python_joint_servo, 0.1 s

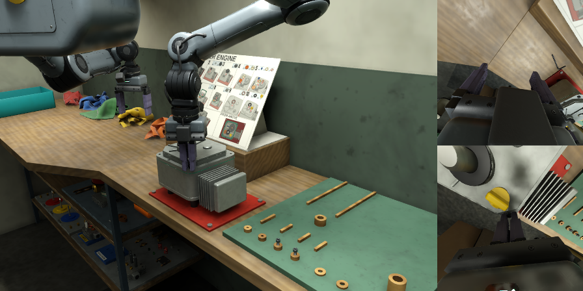R joints 77 26 -115 118 -68 -24 -14, 298 -106 145, 0 0 -100, 23 -97 0, 9. L joints 41 -7 25 58 -79 -111 63, 590 230 193, 0 0 -100, 0 -100 0, 94. Torso joints 658. Base. Camera -512 -499 521, 88 34 -34, 34 -94 -4
right.servo_j([1.342, 0.452, -2.005, 2.061, -1.180, -0.427, -0.236])
right.gripper.move(0.009)
left.servo_j([0.712, -0.116, 0.441, 1.008, -1.385, -1.944, 1.095])
left.gripper.move(0.094)
torso.move(0.658)
base.move(0.000, 0.000, 0.000)

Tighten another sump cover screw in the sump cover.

right.servo_j([1.304, 0.452, -1.956, 2.046, -1.220, -0.440, 0.237])
right.gripper.move(0.013)
left.servo_j([0.713, -0.114, 0.438, 1.006, -1.384, -1.941, 1.096])
